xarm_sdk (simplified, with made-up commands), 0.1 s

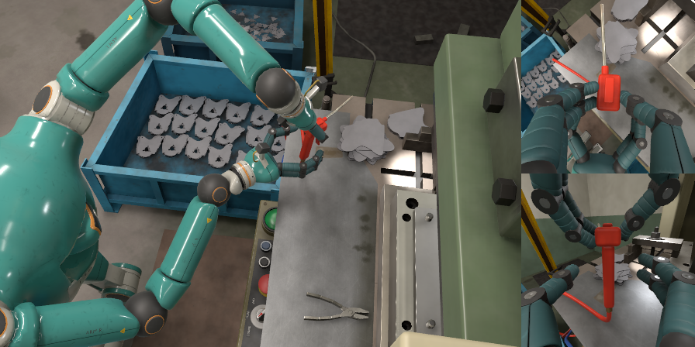R 589 285 1031, 76 65 -3, 65 -76 1, 78, tips 0 -48 145, 12 47 147, -12 47 147. L 603 296 1079, 33 34 -88, 70 -72 -2, 23, tips 0 21 144, 12 -19 146, -12 -19 146. Camera 590 -399 2011, -8 51 -85, 99 14 0
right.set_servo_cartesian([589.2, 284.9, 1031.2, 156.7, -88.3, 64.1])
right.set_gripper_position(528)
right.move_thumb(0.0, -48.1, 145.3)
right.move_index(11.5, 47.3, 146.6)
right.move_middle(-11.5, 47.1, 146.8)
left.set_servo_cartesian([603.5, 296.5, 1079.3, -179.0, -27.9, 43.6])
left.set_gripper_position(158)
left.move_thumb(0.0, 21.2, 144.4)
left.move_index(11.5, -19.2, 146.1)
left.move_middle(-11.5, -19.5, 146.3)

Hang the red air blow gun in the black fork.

right.set_servo_cartesian([576.2, 275.0, 1031.2, 156.1, -88.3, 64.6])
right.set_gripper_position(532)
right.move_thumb(0.0, -48.3, 145.3)
right.move_index(11.5, 47.7, 146.6)
right.move_middle(-11.5, 47.3, 146.7)
left.set_servo_cartesian([603.3, 296.3, 1079.7, -179.1, -27.9, 43.6])
left.set_gripper_position(59)
left.move_thumb(0.0, -8.8, 129.0)
left.move_index(11.5, 5.8, 135.3)
left.move_middle(-11.5, 6.5, 135.3)
